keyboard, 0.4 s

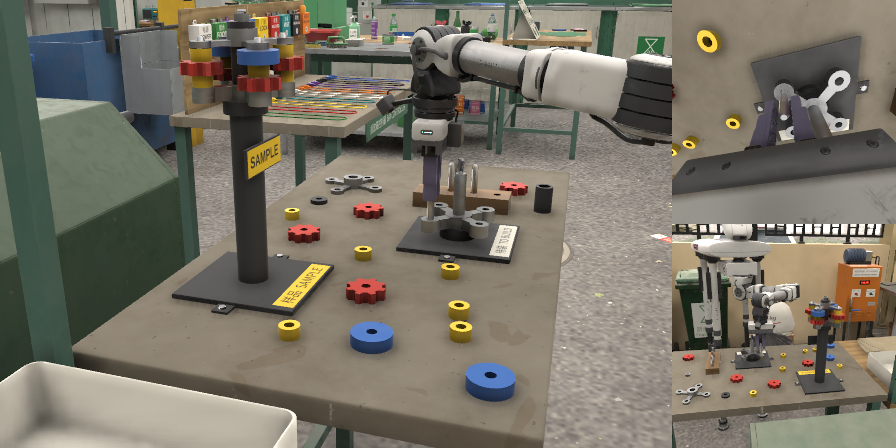R 152 322 1090, 0 100 0, 32 0 95, 19. Base. Camera 1265, 0 33 94, 100 0 0

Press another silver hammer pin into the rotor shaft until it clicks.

> d1 r38 w1 z15
